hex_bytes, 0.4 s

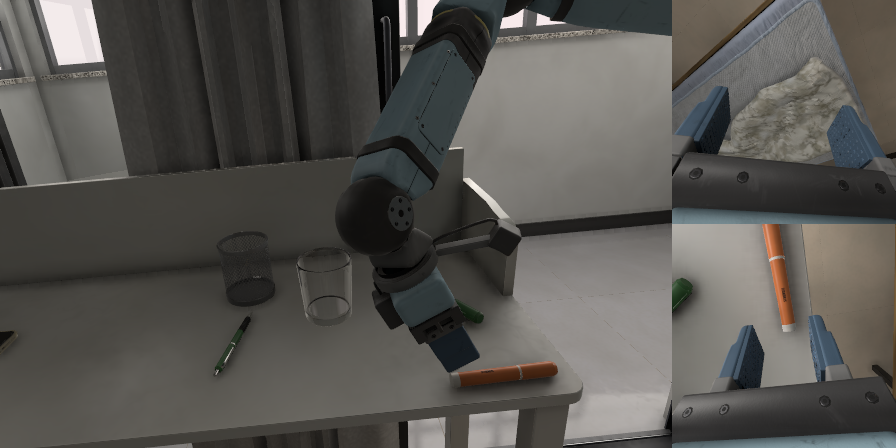R 104 310 404, 45 89 2, 5 0 -100, 45. L 449 -22 -52, 0 100 0, 75 0 -67, 94. Camera 1124, -3 37 93, 100 8 0

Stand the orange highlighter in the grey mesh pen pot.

7FC80CA048097FE7E88578007FF800800800800000
